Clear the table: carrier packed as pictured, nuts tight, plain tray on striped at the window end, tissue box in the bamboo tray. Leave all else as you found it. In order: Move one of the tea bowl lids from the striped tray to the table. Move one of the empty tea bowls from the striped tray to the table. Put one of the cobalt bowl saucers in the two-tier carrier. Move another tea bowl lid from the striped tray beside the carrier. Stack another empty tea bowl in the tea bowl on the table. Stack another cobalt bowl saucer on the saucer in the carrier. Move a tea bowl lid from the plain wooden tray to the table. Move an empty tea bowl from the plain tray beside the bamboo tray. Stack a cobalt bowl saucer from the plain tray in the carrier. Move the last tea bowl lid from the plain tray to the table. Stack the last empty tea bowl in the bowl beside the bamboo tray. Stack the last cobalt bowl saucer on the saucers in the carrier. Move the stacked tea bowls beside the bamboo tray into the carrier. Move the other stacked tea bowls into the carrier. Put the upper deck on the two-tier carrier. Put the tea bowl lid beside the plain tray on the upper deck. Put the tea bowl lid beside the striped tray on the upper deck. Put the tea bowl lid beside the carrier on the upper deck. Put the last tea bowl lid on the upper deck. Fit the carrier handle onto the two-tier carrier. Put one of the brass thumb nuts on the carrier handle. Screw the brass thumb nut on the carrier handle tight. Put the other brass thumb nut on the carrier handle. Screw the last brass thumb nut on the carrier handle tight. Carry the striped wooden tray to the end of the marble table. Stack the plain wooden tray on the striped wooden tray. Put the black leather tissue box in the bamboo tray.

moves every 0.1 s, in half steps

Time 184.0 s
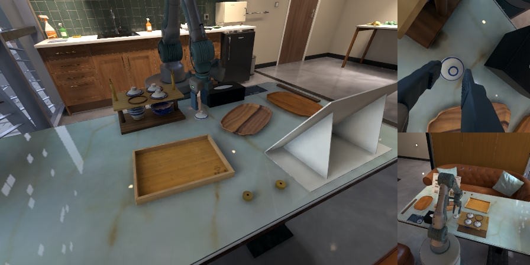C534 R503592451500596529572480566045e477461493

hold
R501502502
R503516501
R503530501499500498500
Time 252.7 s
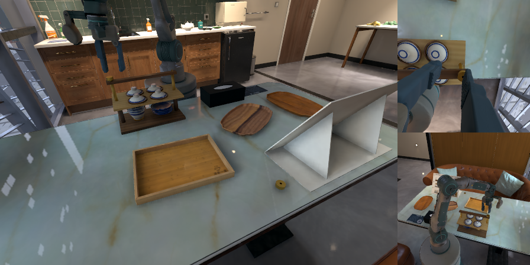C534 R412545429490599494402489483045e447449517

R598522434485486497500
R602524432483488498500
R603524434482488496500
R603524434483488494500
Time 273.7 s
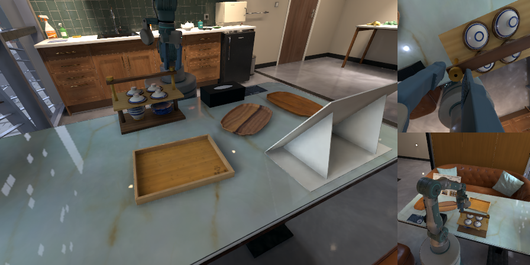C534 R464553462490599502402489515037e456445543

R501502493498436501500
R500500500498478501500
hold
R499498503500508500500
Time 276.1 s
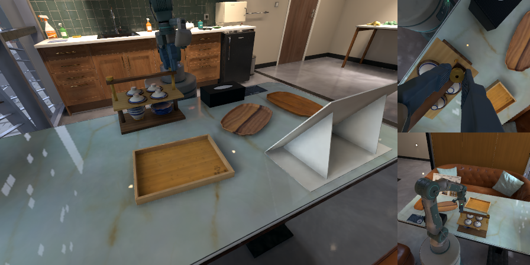C534 R470553458507600493567490427026e456445547

R486498496500612500500
R485498497498612501500
R485498502498612501500
R484498504498612501500
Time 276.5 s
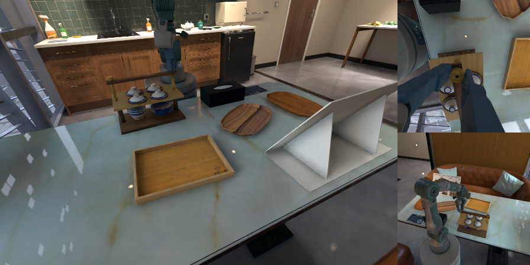C534 R467553457499599490490490401026e455445547

R485498506498612501500
R487500509501612502500
R488500511501612502500
R491500512501604502500
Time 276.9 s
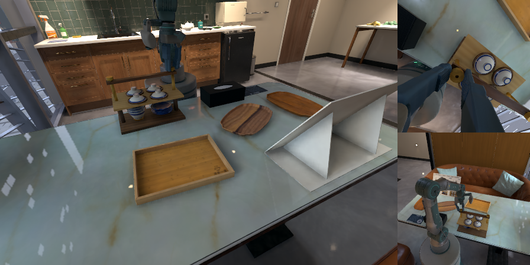C534 R465553459492599494420490440026e456445546

R494498510498564501500
R498498505498522501500
hold
R499500503501500502500
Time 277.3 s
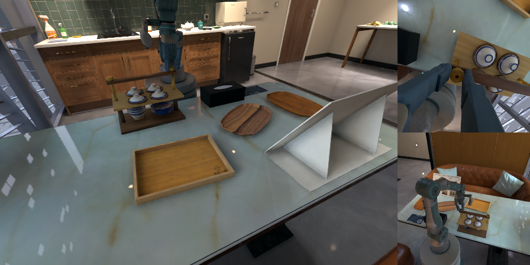C534 R464553459491599495410490457026e456445546

hold
hold
R499500503500500500511
hold
hold
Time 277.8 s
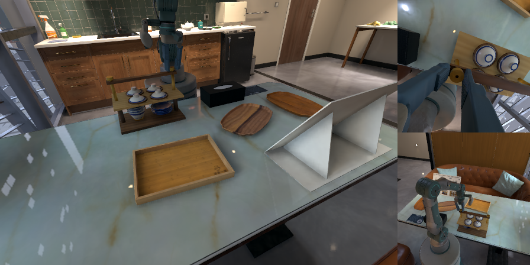C534 R464553459491599496410490457036e456445545

hold
R501496502500492500500
R502492495500452500500
R503490489499412498500
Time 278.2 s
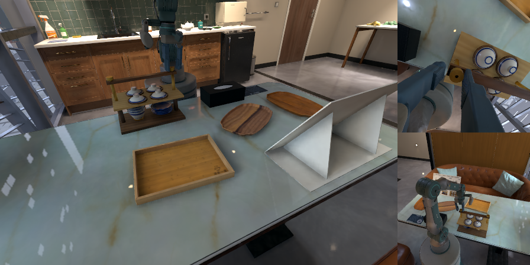C534 R464553459491599495418490444037e456445545

R508492489499392498500
R511496494500388500500
R514498497500388500500
R516498500499388498500
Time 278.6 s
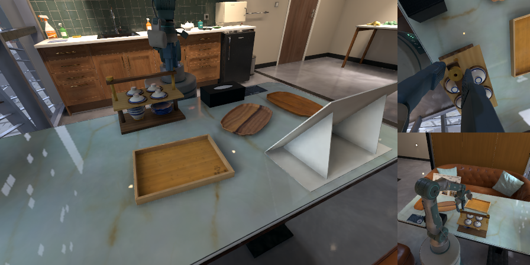C534 R467552457498600491485490402037e456445547

R516496505499388498500
R516496507499388498500
R515498510499388498500
R511500512499388498500
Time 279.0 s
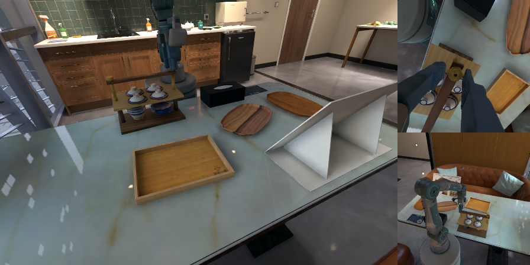C534 R470552458506599492563490423037e456445547

R509498516500388500500
R507496517500388500500
R503498519502388499500
R499498519502388499500
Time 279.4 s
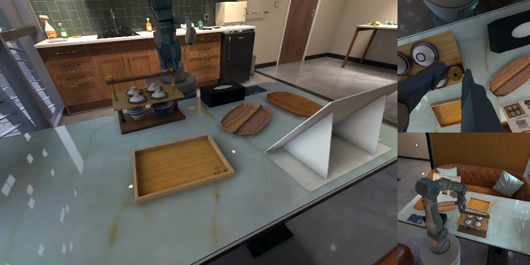C534 R472552461510600499599490495037e456445545

R496498518500388500500
R493498520500388500500
R489498517502388499500
R487498514502388499500
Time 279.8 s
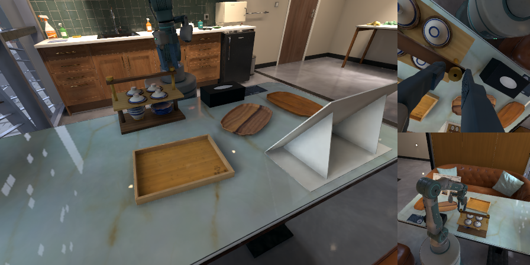C534 R471552464507599507570490571037e456445544

R485498510500388500500
R483498507500388500500
R482498505500390500500
R482498501500390500500
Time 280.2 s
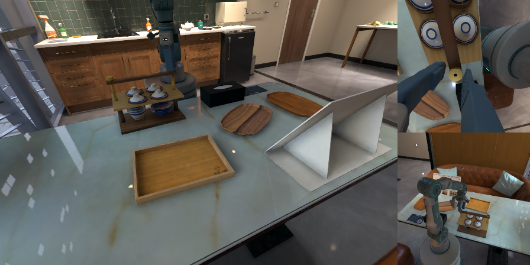C534 R467552465500599511494489599037e456445543

R483498498500388500500
R484498493500388500500
R488498491500388500500
R490498490498388501500
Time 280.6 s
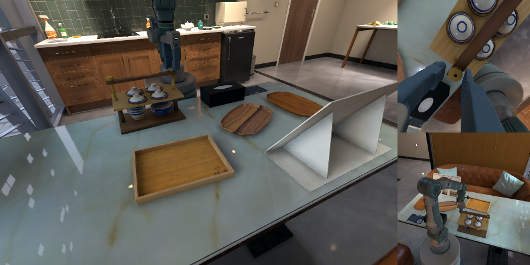C534 R464552464492599507422489562037e456445543

R495502487498388501500
R500504488500396500463
R502502492500436500500
hold
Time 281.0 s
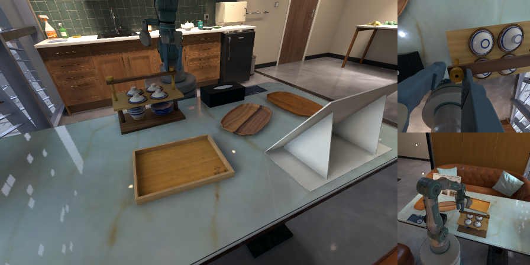C534 R464553461489599501401489498031e456445544

R501498502497498499500
hold
R499496503500500500500
R499496503500508500500
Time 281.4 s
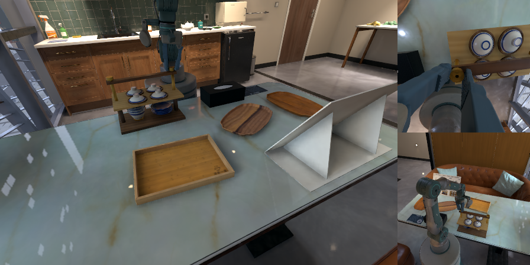C534 R464553461489599500401489497027e456445544

R499496507500546500500
R502498512500588500500
R505498513500608500500
R508498514500612500500
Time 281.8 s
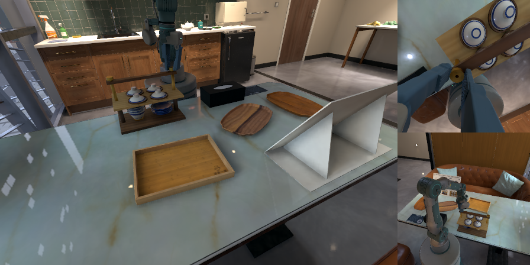C534 R464553463491599505413490549026e456445543

R509498511501612502500
R510498510501612502500
R513498507500612500500
R514498504500612500500
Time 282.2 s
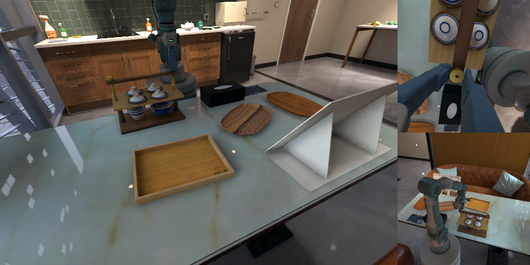C534 R467553465497599510478490597026e456445541

R513498502500612500500
R512498498500612500500
R511498496499612498500
R510498492499612498500
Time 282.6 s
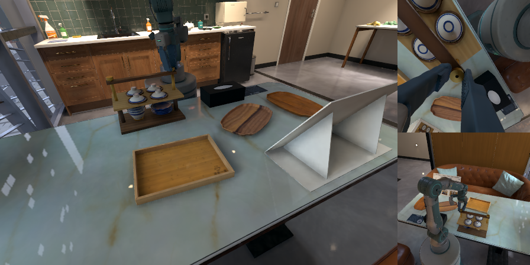C534 R470553464506599508558490581026e456445542

R507498492500612500500
R506498490500610500500
R503498489500610500500
R500498488499612498500
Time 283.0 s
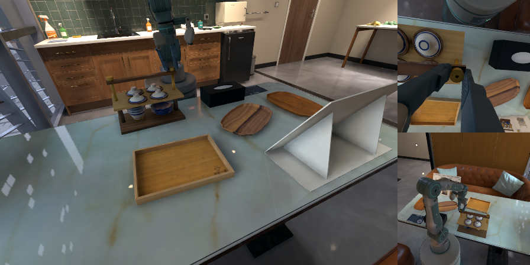C534 R471553461510599502599490512026e456445544

R496498489497612499500
R494498489498612501500
R491498491500612500500
R489498492500612500500
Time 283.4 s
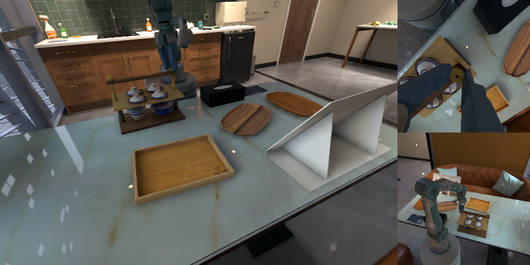C534 R470553459508599493575490434026e456445547

R488498495500612500500
R487498498498612501500
R487498501498612501500
R486498503500612500500
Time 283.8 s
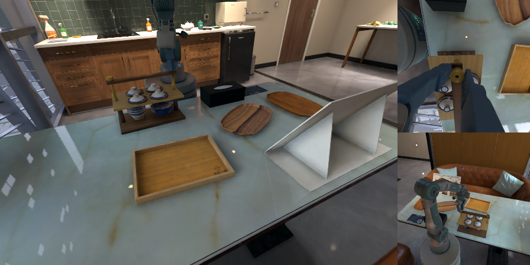C534 R468553457500599490501490401026e455445548

R486498508500612500500
R487498509500612500500
R488498511501612502500
R491498512501604502500
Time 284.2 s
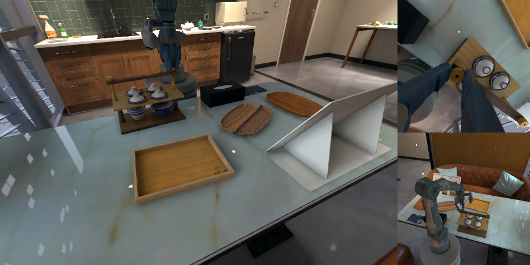C534 R465553459493599493427490433026e456445546

R496498509500564500500
R498498505500524500500
hold
hold
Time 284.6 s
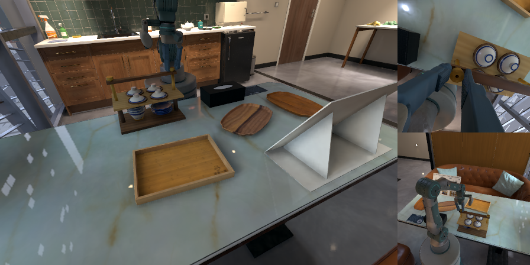C534 R464553459491599496410490457026e456445545

R499498503500498500511
hold
hold
hold
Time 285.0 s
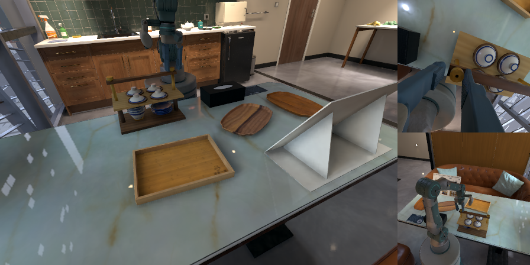C534 R464553459491599496411490456037e456445545

R501498502500494500500
R502494495498454501500
R503490489498412501500
R508492489500392500500
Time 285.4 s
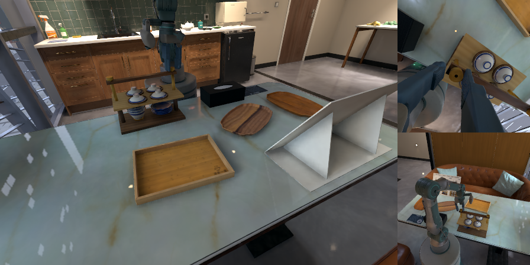C534 R465553458492599493430489430037e456445546

R512496493500388500500
R516498496499388498500
R516496500499388498500
R515496503500388500500
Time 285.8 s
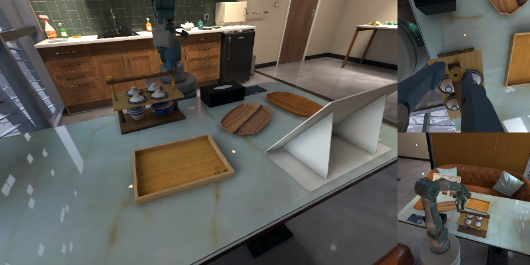C534 R468552457500599490505490401037e455445547

R516498507500388500500
R515500510499388498500
R512498514499388498500
R509498516500388500500
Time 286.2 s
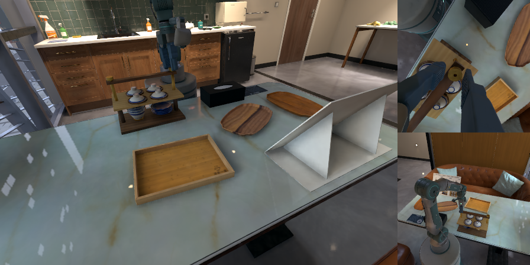C534 R471553458508599493577490438037e456445547

R505498518500388500500
R502498520502388499500
R500498521502388499500
R497498520500388500500
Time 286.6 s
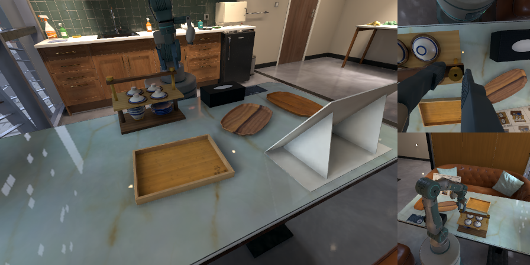C534 R472553462510599501598490516037e456445545

R492498518500388500500
R488498516501388502500
R486498512501388502500
R485498510500388500500
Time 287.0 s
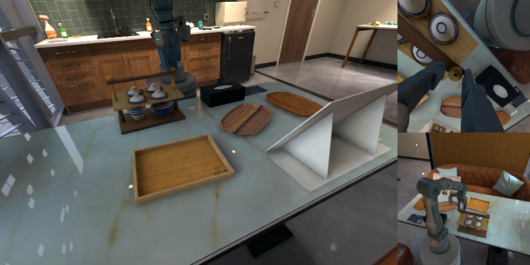C534 R470553465505600508554490584037e456445543

R482498510500388500500
R482498505501390502500
R484498500501390502500
R484498495500388500500
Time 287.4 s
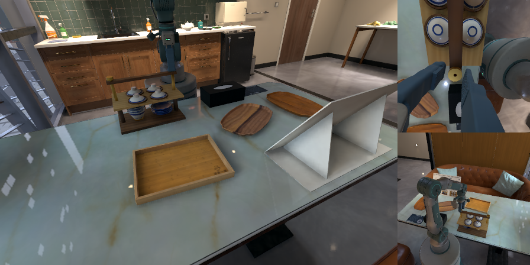C534 R466553465497599510474490596037e456445543

R483498494500388500500
R486498492500388500500
R491498489500388500500
R497500486498388501500
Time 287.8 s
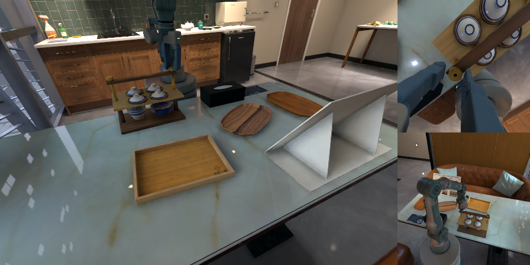C534 R464553463491599505411490545037e456445543

R500502488498396501463
R501502493498436501500
R501500497500478500500
hold
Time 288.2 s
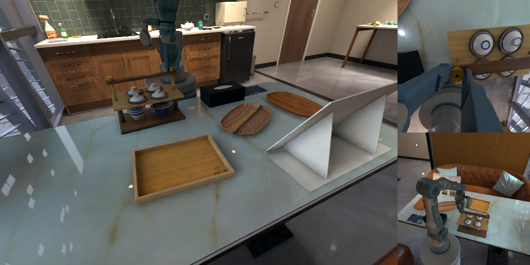C534 R464553461489599500401489496027e456445544

R499498503500508500500
R499498507498548501500
R502498512498590501500
R505498513500608500500
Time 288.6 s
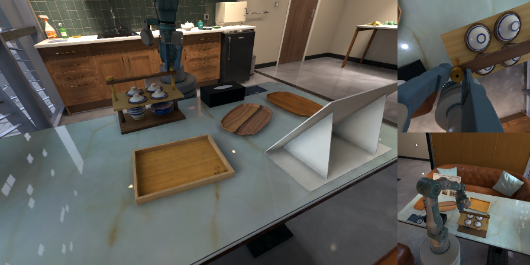C534 R464553462490599503405489530026e456445543

R507498512500612500500
R509498511500612500500
R510498510500612500500
R513498507500612500500
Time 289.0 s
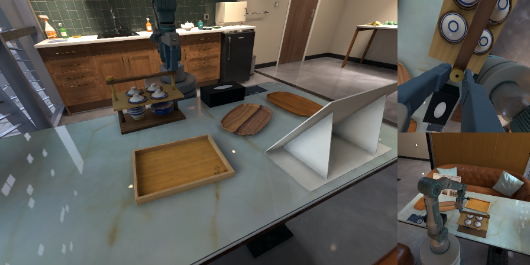C534 R466553464495599509458490590026e456445542

R514498504500612500500
R513500502499612498500
R512500498499612498500
R511500496500612500500
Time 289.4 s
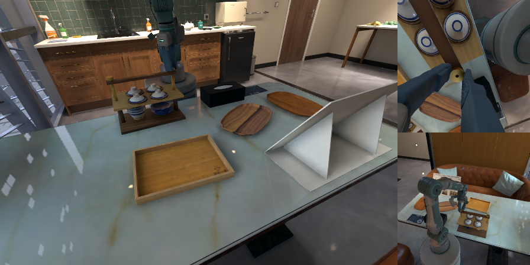C534 R469553464504600509539490591026e456445542

R511500494500612500500
R507500492499612498500
R506500490499612498500
R503500489499612498500
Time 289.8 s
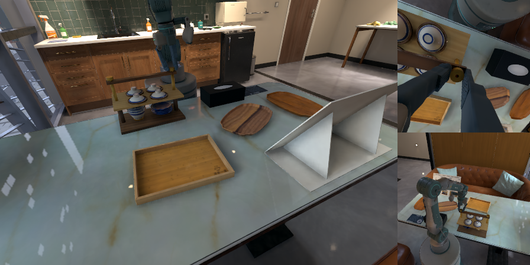C534 R471553462509599503594490532026e456445544

R499500489500612500500
R496500489500612500500
R494500489498612501500
R491500491498612501500
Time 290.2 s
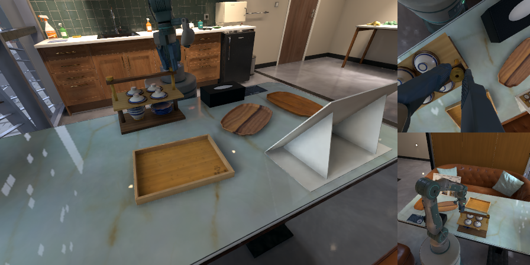C534 R471553459509600495587490451026e456445546

R490500494498610501500
R488500495498610501500
R487500498499612498500
R487500501499612498500
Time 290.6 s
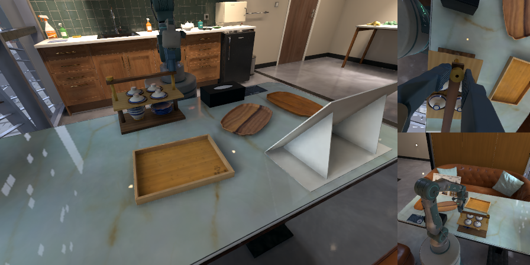C534 R468553458502599490522490403026e456445547

R486500503498612501500
R485500506499612503500
R487500509498612501500
R488500511500612500500
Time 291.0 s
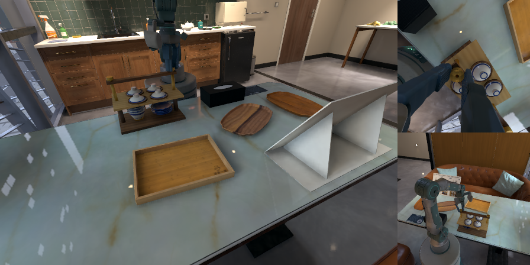C534 R465553458494599491443489419026e455445547

R491500512500604500500
R496500509501566502500
hold
R499500503
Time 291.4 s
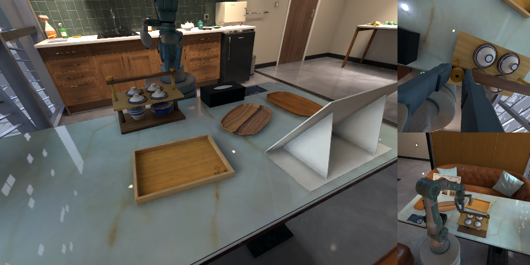C534 R464553460490599496410490457026e456445545

R499500503498500501500
hold
hold
R499500503500498500511
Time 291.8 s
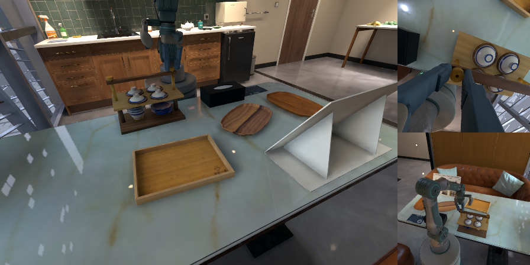C534 R464553460490599495410489457026e456445545

hold
hold
hold
R501496502500492500500
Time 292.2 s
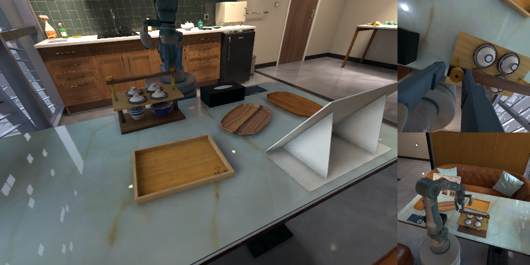C534 R464554459490599495411489457037e456445545

R502494495500454500500
R503492489500412500500
R508492489500392500500
R512496493500388500500
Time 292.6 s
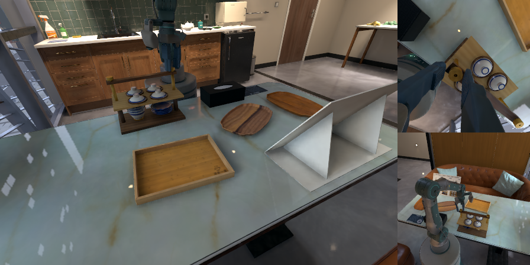C534 R465553457494599492446490417037e456445546

R514498497499388498500
R516498500499388498500
R515496503499388498500
R516498507500388500500
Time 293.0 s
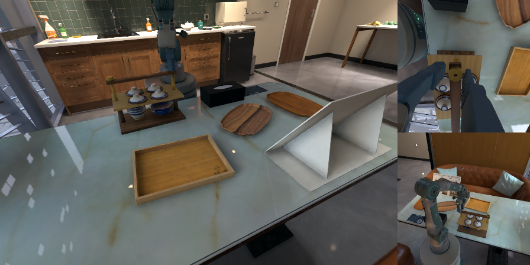C534 R469553457502599490526490404037e456445547

R513498511500388500500
R512498514499388498500
R509498516501388497500
R507498517500388500500
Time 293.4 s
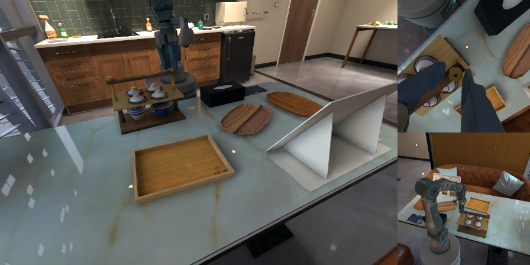C534 R471553459509599495589490455037e456445546

R503498519500388500500
R500498521500388500500
R495498519502388499500
R492498518502388499500
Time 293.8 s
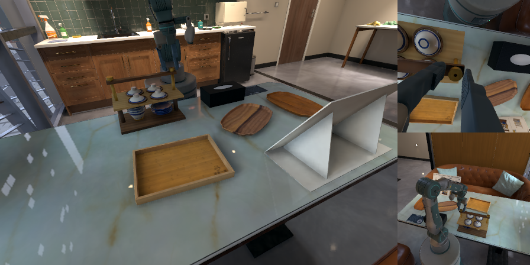C534 R472553463510599503593490536037e456445544

R490498515500388500500
R487498514500388500500
R485498510501388502500
R483498507501388502500
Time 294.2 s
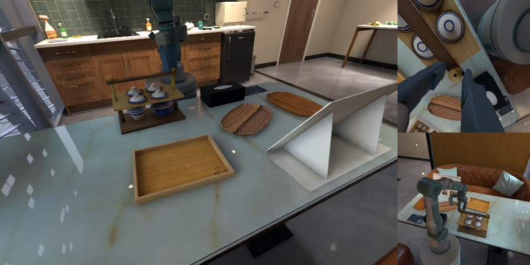C534 R469553465503599510535490593037e456445543

R482498505500388500500
R480498502500388500500
R483498498500388500500
R485498494500388500500
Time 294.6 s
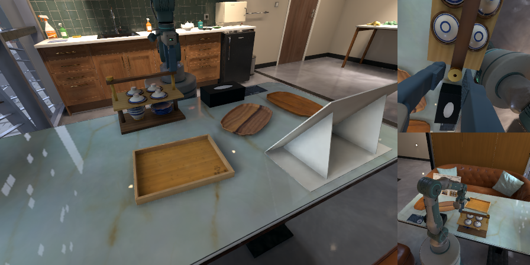C534 R465553465495599509454490588037e456445543

R488498491500390500500
R489498488500390500500
R497500486498388501500
R502504487498396501463
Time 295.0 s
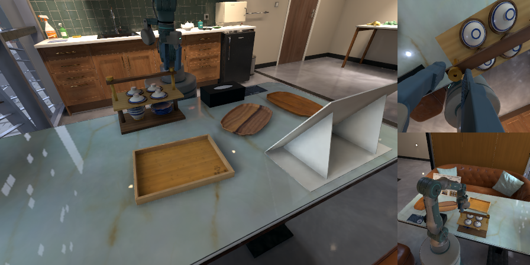C534 R463553462490599503404490525037e456445543

R502502492498434501500
hold
R499498503500498500500
hold
